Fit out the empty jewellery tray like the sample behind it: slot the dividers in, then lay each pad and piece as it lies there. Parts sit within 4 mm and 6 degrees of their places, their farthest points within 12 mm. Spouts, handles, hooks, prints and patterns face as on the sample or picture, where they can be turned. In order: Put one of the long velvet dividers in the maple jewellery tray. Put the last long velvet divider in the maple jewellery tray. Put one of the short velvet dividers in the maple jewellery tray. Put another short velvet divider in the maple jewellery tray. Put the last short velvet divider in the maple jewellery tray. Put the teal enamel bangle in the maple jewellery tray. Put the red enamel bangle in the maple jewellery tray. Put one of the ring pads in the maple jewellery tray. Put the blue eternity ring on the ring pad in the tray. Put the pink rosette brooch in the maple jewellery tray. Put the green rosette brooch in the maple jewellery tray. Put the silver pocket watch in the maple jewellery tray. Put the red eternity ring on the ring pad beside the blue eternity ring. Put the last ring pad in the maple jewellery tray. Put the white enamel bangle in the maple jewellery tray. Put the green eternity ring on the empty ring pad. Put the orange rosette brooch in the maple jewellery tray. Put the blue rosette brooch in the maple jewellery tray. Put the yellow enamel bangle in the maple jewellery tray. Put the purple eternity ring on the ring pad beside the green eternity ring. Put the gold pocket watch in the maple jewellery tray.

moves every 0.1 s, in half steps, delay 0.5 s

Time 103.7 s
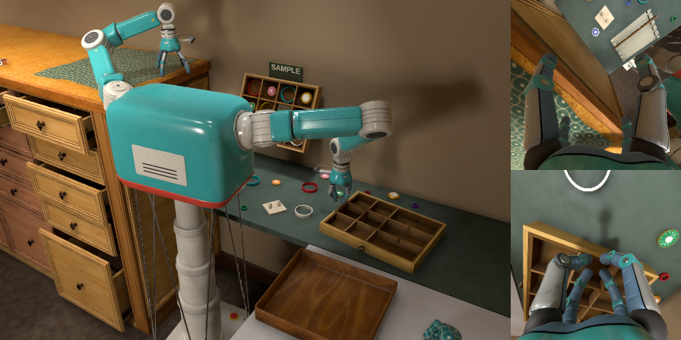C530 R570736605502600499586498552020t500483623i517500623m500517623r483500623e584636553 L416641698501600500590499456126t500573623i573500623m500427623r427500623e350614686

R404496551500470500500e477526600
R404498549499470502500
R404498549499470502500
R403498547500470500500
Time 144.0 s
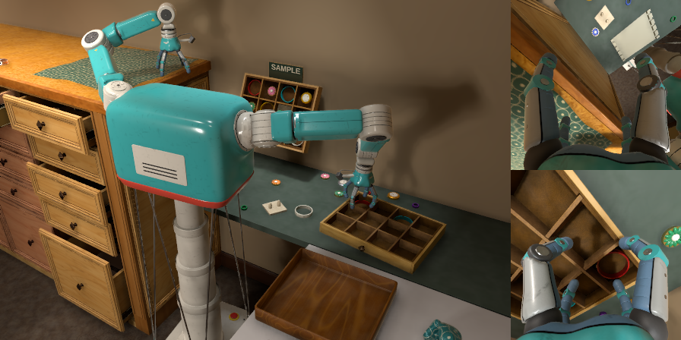C530 R588737605495600497558505581081t500452623i547500623m500546623r454500623e584637551 L416641698501600500590499456126t500573623i573500623m500427623r427500623e350614686

R397496533498484514500t500512500i488500500m500488500r512500500
R396496528499488510500t500512500i490500500m500493500r505500500
R392498521t500512500i495500500m500495500r506500500e493514558
R391498510t500508499r503500499
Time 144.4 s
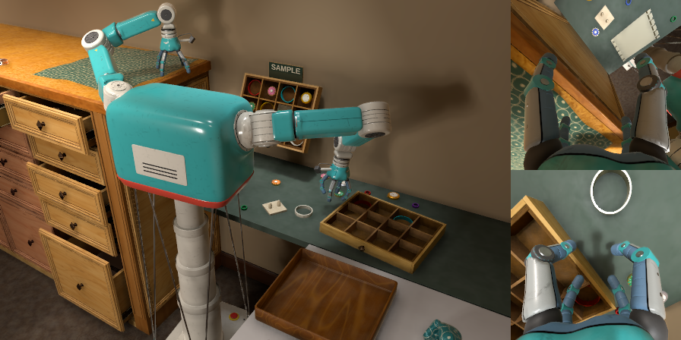C530 R566737613484598493543514589060t500458623i533500623m500532623r467500623e585640561 L416641698501600500590499456126t500573623i573500623m500427623r427500623e350614686

R392496500t500507497i487500495m500486495r515500495
R395498490t500504500i498500500m500498500r502500500
R402504480t500507498i490500496m500490496r510500496
R419510477t500498502i504500502m500505502r496500502
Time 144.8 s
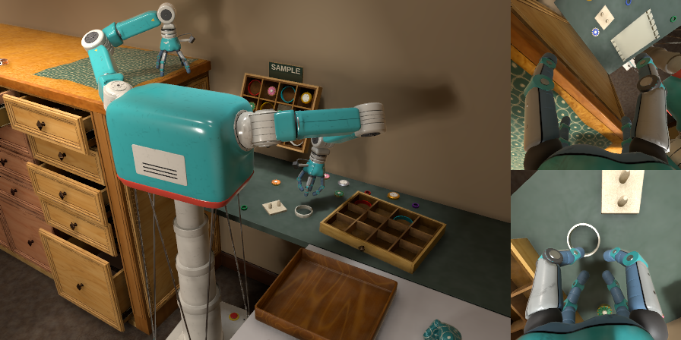C530 R542737619478597490534517592035t500473623i522500623m500522623r477500623e584644573 L417641698501600500590499456126t500573623i573500623m500427623r427500623e350614686

R445516480t500501499i497500499m500497499r503500499
R469518485t500499501i505500502m500506502r494500502
R488512492t500500501
Rr496500502
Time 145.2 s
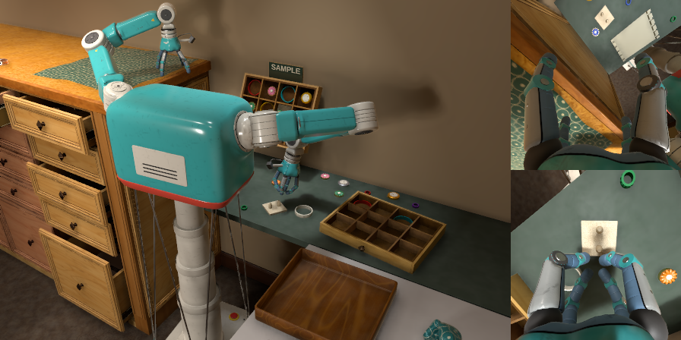C530 R519738618478597490534517592021t500481622i516500621m500515621r485500621e581650585 L416641698501600500590499456126t500573623i573500623m500427623r427500623e350614686

Rm500502501r498500501
hold
hold
hold
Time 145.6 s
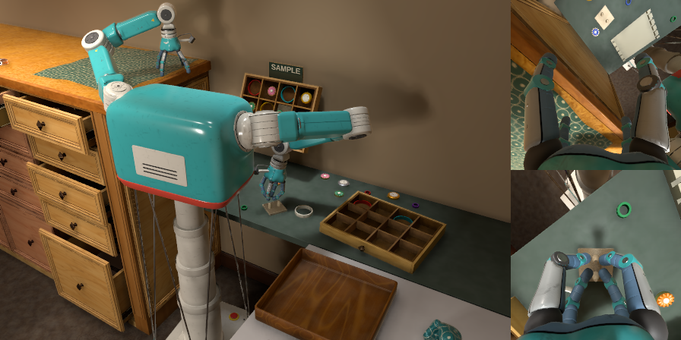C530 R511741615478597490535517592023t500481622i517500622m500517622r483500622e578655589 L417641698501600500590499456126t500573623i573500623m500427623r427500623e350614686

hold
R502516501
R505534504
R504538501
R501530498
R498516499
hold
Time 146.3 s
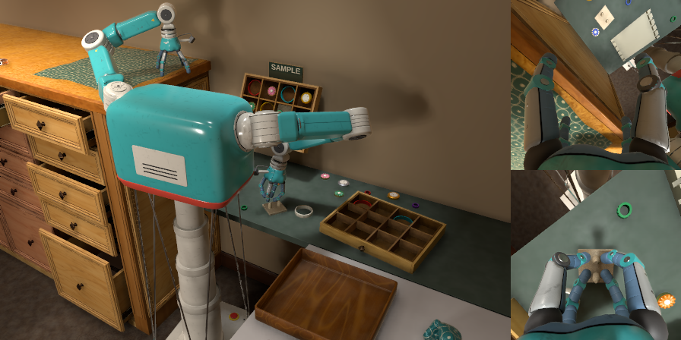C530 R512742615477597491535517592026t500480623i519500623m500519623r481500623e578656589 L416641698501600500590499456126t500573623i573500623m500427623r427500623e350614686

hold
R501496498
Rt500504500i497500501m500496500r504500500
Rt500505500i496500501m500495500r505500500
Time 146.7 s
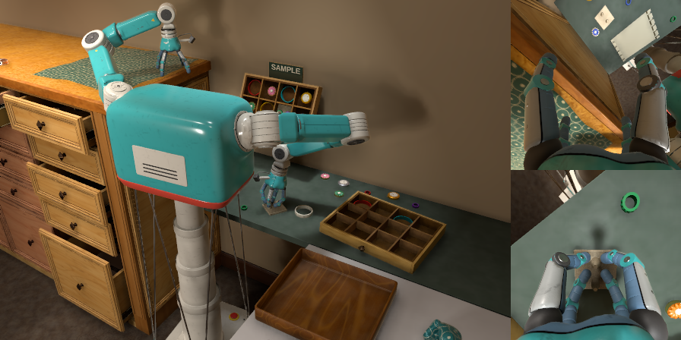C530 R512750616477597490534517592026t500480623i519500623m500519623r481500623e577661589 L417641698501600500590499456126t500573623i573500623m500427623r427500623e350614686

Rt500505500i495500500m500495500r505500500
Rt500505500i494500500m500495500r505500500
Rt500505500i494500500m500495500r505500500
Rt500505500i494500500m500495500r505500500
Rt500502500i498500500m500494500r506500500
Rt500504498i493500496m500494497r506500497
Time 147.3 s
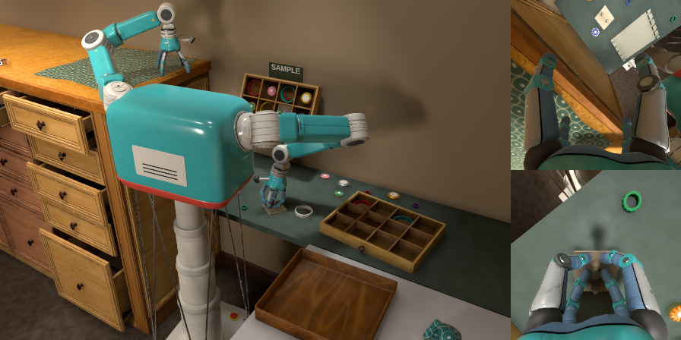C530 R512750616477597490534517592019t500484623i516500624m500516623r484500623e577661589 L416641698501600500590499456126t500573623i573500623m500427623r427500623e350614686

Rt500511494i484500490m500485491r515500491
Rt500516490i477500485m500479485r521500485
Rt500512493i482500489m500483489r517500489
Rm500484490
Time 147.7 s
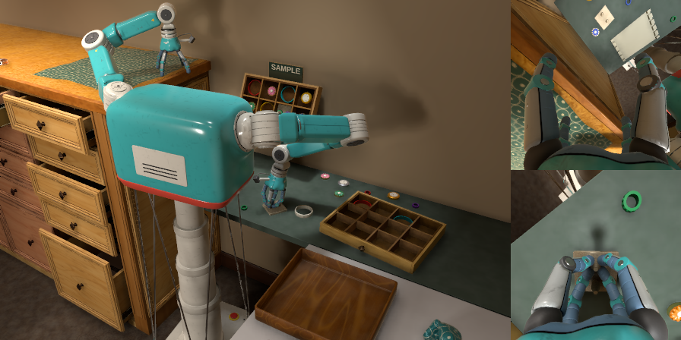C530 R512749616477597490534517592011t500488624i512500624m500512624r488500624e577661589 L416641698501600500590499456126t500573623i573500623m500427623r427500623e350614686

hold
hold
R500480500t500512493i482500489m500483489r518500489
R502460501
R514442508501504498500t500513492i481500488m500482488r519500488
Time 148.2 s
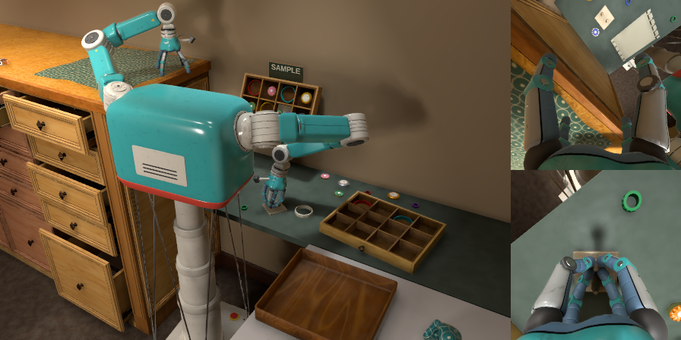C530 R512750616477597490534517592008t500489623i511500623m500511623r489500623e577661589 L416641698501600500590499456126t500573623i573500623m500427623r427500623e350614686

R531436515499510498500e513444485
R555444526499518498500i480500488e517440472
R578462533501526498500i480500487m500481488r520500487
R588478526501532496500t500514492
R588486513501534496500t500514491i479500486m500480487r521500486
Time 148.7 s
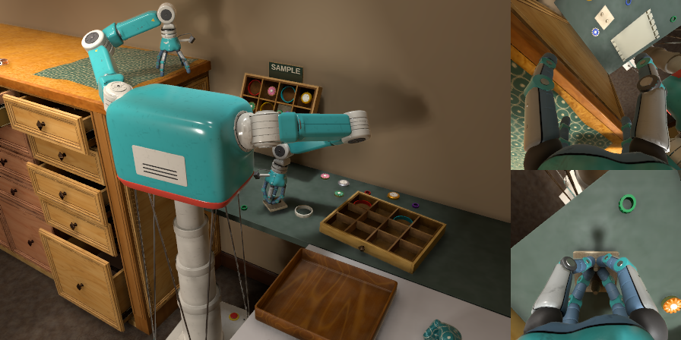C530 R514742617478597491536517592008t500490623i511500623m500511623r489500623e579656588 L416641698501600500590499456126t500573623i573500623m500427623r427500623e350614686

R578492496501534498500
R570496481501536498500t500515491i478500486m500479487
R564498465501536498500r522500486
R559498455501536498500m500478486r522500485
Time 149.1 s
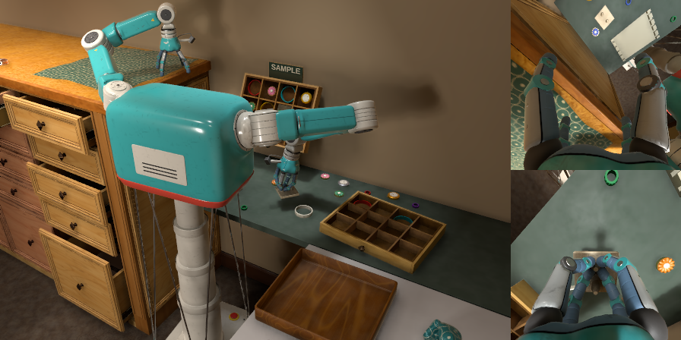C530 R529734623478598495552516584008t500490623i510500623m500511623r489500623e582645579 L417641698501600500590499456126t500573623i573500623m500427623r427500623e350614686

R552498442501536498500t500515490i477500485r523500484
R546498434500536500500t500516490m500478485
R543498429502536501500
R542498427502536501500
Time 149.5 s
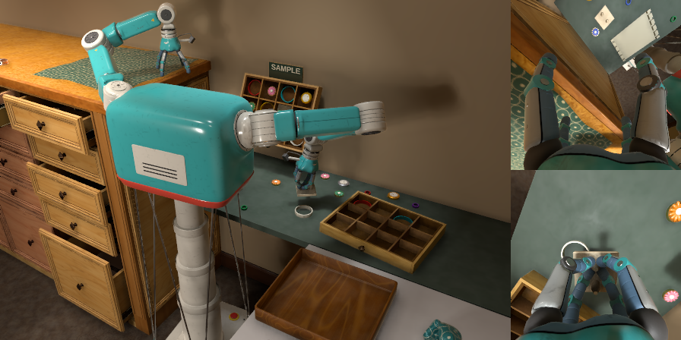C530 R546733619479598501573515567008t500490623i510500623m500511623r489500623e585641565 L416641698501600500590499456126t500573623i573500623m500427623r427500623e350614686

R542498427501536502500
R540500426501534502500
R540502433499532502500
R535506444499528502500
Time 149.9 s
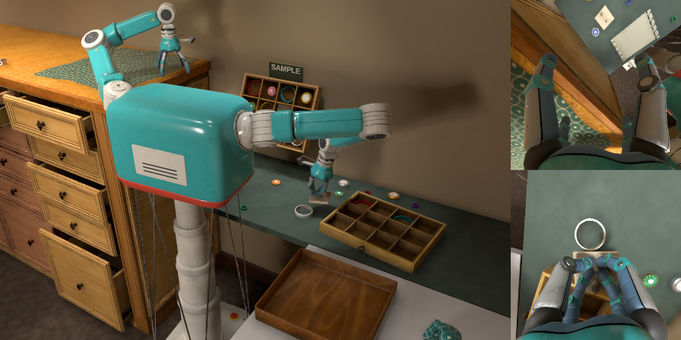C530 R555733608480598506587515547007t500490623i510500623m500511623r489500623e584637553 L416641698501600500590499456126t500573623i573500623m500427623r427500623e350614686

R528512460501522502500
R520516475501514502500
R510510488
R503502497500502500500
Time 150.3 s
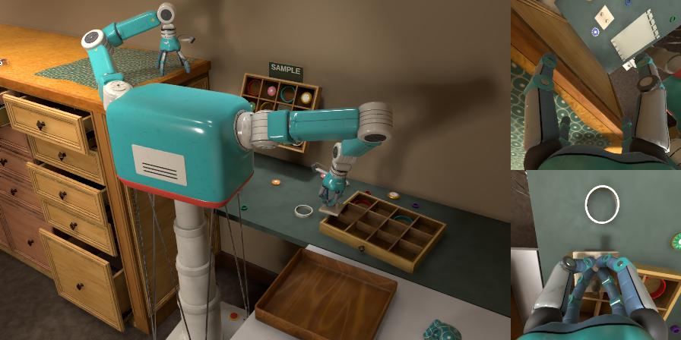C530 R564733592482597513596515523007t500490623i510500623m500511623r489500623e580630536 L416641698501600500590499456126t500573623i573500623m500427623r427500623e350614686

hold
hold
R498498499
hold
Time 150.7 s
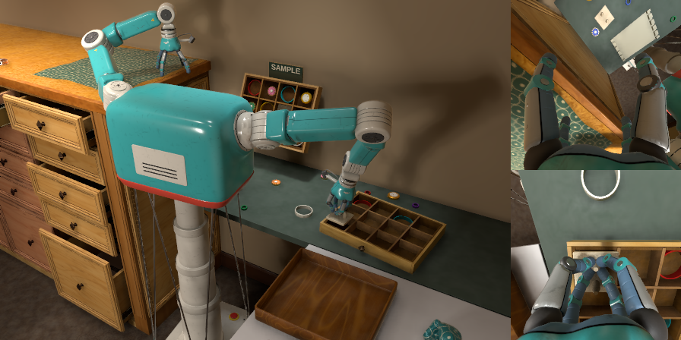C530 R570736584482597516598517509007t500490623i510500623m500511623r489500623e578628531 L417641698501600500590499456126t500573623i573500623m500427623r427500623e350614686

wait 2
R500500500
R502506501500498500500
R502508501
R500508500500498500500
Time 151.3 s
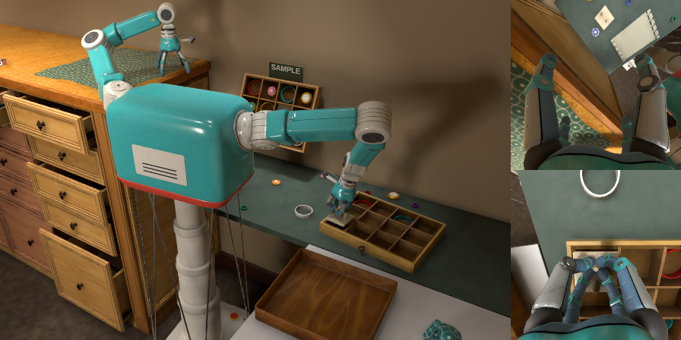C530 R570737584482597516598517509007t500490623i510500623m500511623r489500623e578628531 L416641698501600500590499456126t500573623i573500623m500427623r427500623e350614686

R498508499
R498510499
R501510498
R500496500
hold
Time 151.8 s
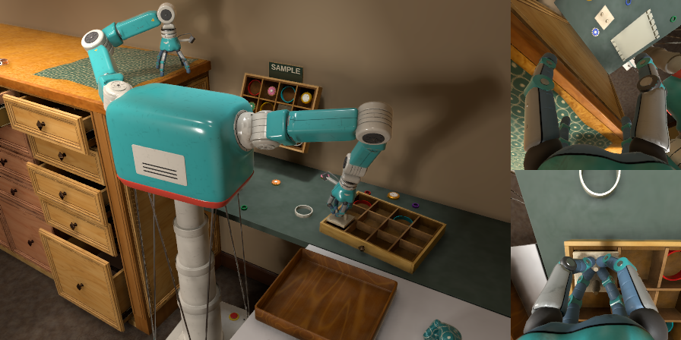C530 R570738584482597515598517510007t500490623i510500623m500511623r489500623e578629532 L417641698501600500590499456126t500573623i573500623m500427623r427500623e350614686

R500498500
hold
hold
hold
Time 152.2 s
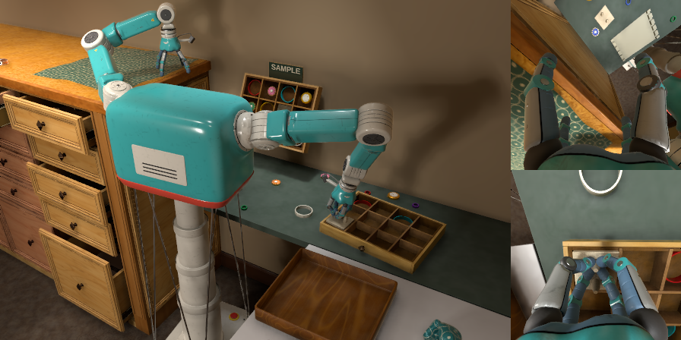C530 R570740584482597516598517510007t500490623i510500623m500511623r489500623e579630533 L416641698501600500590499456126t500573623i573500623m500427623r427500623e350614686

R498490499
R498484499
R500486500
R501492498
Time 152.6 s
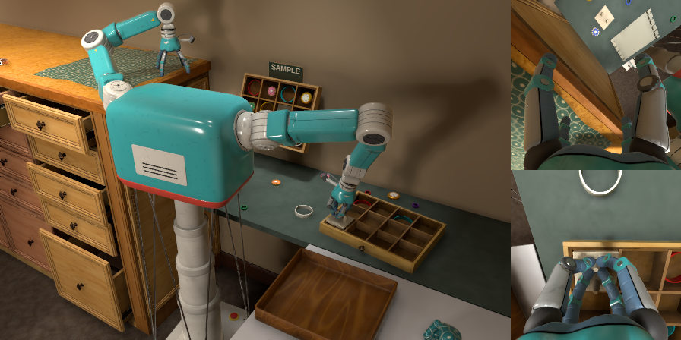C530 R570739584482597515598517510007t500490623i510500623m500511623r489500623e579630532 L416641698501600500590499456126t500573623i573500623m500427623r427500623e350614686

hold
R498496499
hold
hold
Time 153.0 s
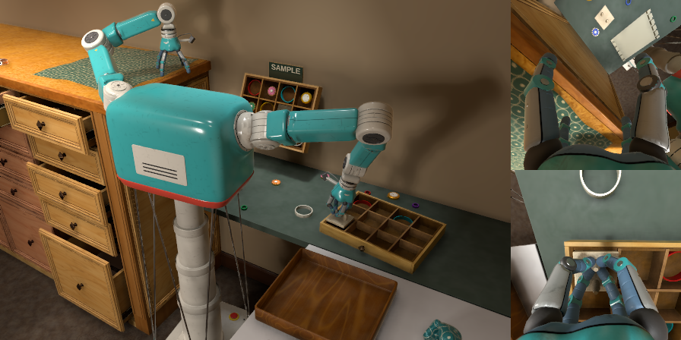C530 R570738584482597515598517510007t500490623i510500623m500511623r489500623e578629532 L416641698501600500590499456126t500573623i573500623m500427623r427500623e350614686

hold
R501500498
R501502498500502500500
R501506498
R501508498
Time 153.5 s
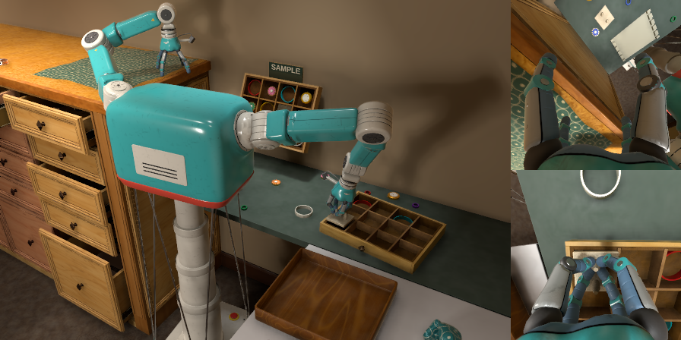C530 R570737584482597515598517510007t500490623i510500623m500511623r489500623e578629531 L416641698501600500590499456126t500573623i573500623m500427623r427500623e350614686

R498508499
R498508499
R500510500
R500496500
hold
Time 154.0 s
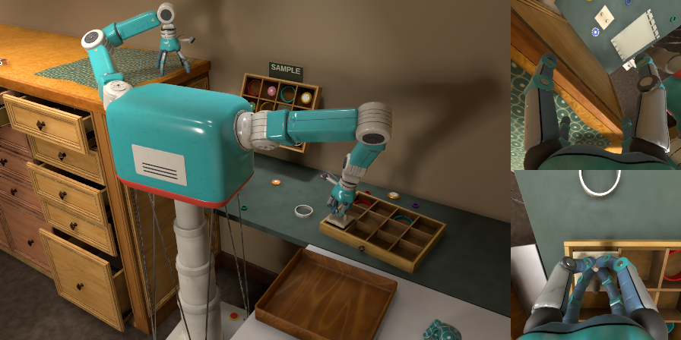C530 R570739584482597516598517510007t500490623i510500623m500511623r489500623e579630532 L416641698501600500590499456126t500573623i573500623m500427623r427500623e350614686

hold
hold
hold
hold
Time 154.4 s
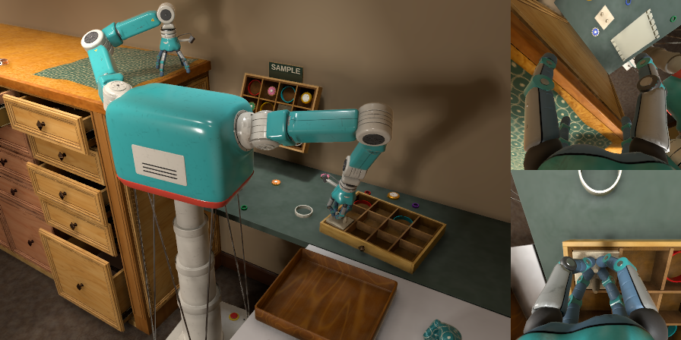C530 R570740584482597516598517509007t500490623i510500623m500511623r489500623e579630532 L416641698501600500590499456126t500573623i573500623m500427623r427500623e350614686

R501490498
R501480498
hold
R498492499
R498496499
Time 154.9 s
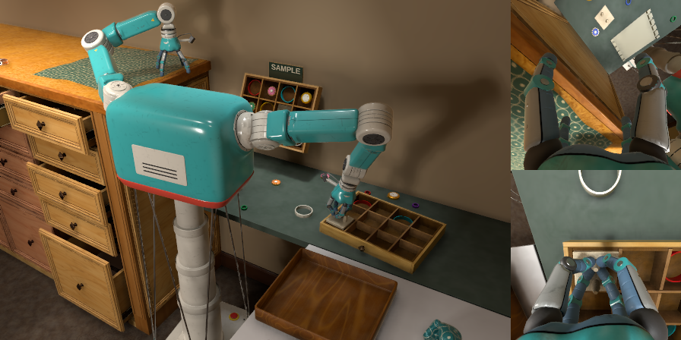C530 R570739584482597516598517510007t500490623i510500623m500511623r489500623e579630532 L416641698501600500590499456126t500573623i573500623m500427623r427500623e350614686

hold
hold
hold
hold
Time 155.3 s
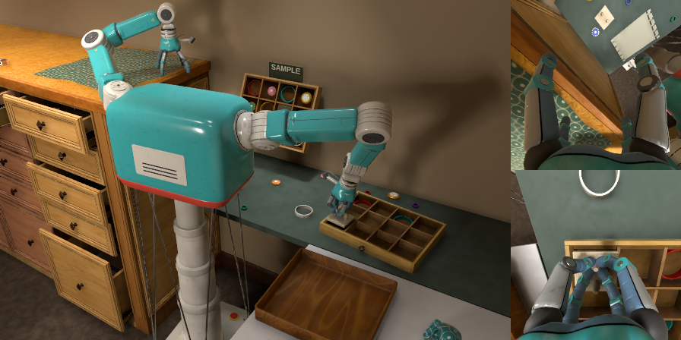C530 R570737584482597516598517509007t500490623i510500623m500511623r489500623e578629531 L416641698501600500590499456126t500573623i573500623m500427623r427500623e350614686

R501500498
R501504498
R501508498
R501508498t500515491i478500486m500477485r524500484
R500508500
R498510499
R499510498
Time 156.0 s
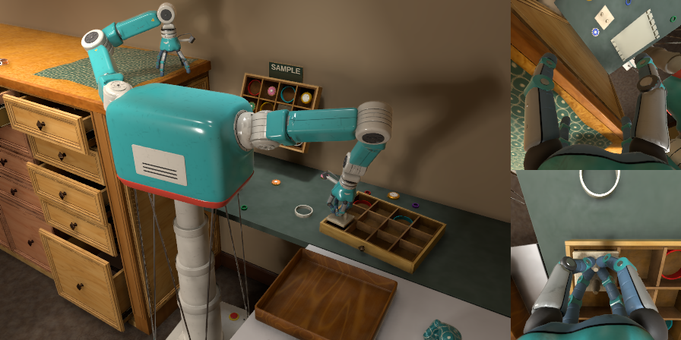C530 R570737584482597516598517509007t500490623i510500623m500511623r489500623e578629531 L416641698501600500590499456126t500573623i573500623m500427623r427500623e350614686

R501508498
R500508500
R498510499
R500510500
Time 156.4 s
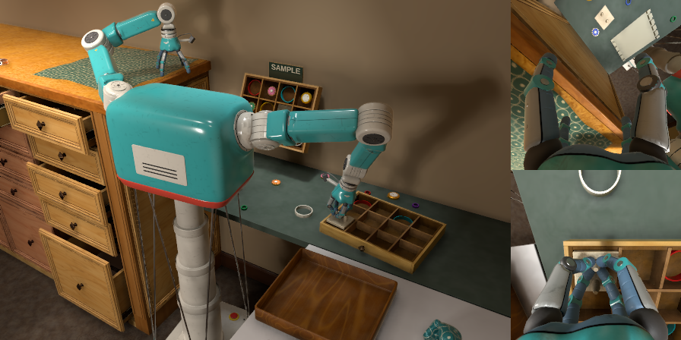C530 R570740584482597516598517510007t500490623i510500623m500511623r489500623e579630533 L416641698501600500590499456126t500573623i573500623m500427623r427500623e350614686

R500508500
R501508498
R501508498
R498508499
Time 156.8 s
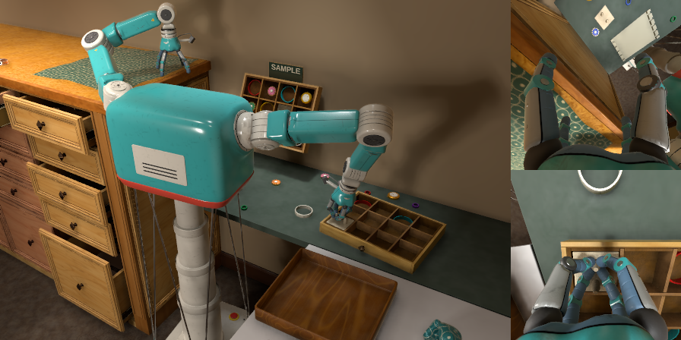C530 R570742584482597516598517510007t500490623i510500623m500511623r489500623e580632534 L416641698501600500590499456126t500573623i573500623m500427623r427500623e350614686

R498510499
R499510498
R501506498
hold
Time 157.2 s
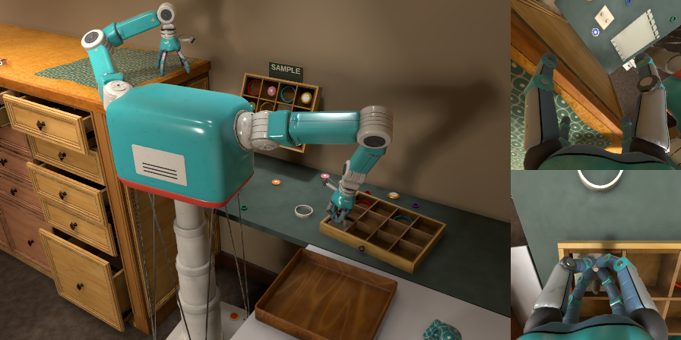C530 R570745584482597516598517510007t500490623i510500623m500511623r489500623e580634535 L416641698501600500590499456126t500573623i573500623m500427623r427500623e350614686

hold
Rt500510494i485500492m500485491r517500490
Rt500502499i496500498m500496498r504500498
Rt500499500i501500500m500501500r499500500
